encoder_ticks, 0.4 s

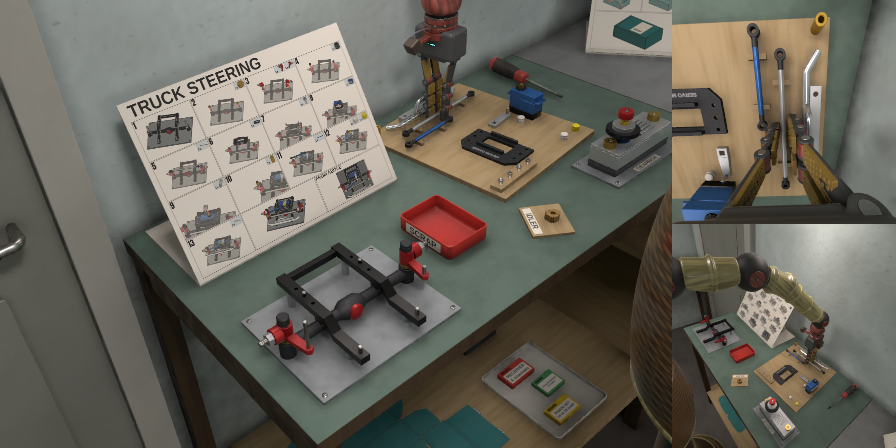R joints 6 61 22 50 0 47 73, 786 -78 909, -1 0 -100, 98 20 0, 12. Torso joints 415. Base. Camera -200 773 1621, 68 -40 -61, -55 -83 -7
2117,2739,2296,2620,2051,2584,2873,12,415,0,0,2048

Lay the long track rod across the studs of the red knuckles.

2117,2742,2294,2617,2051,2587,2873,0,415,0,0,2048
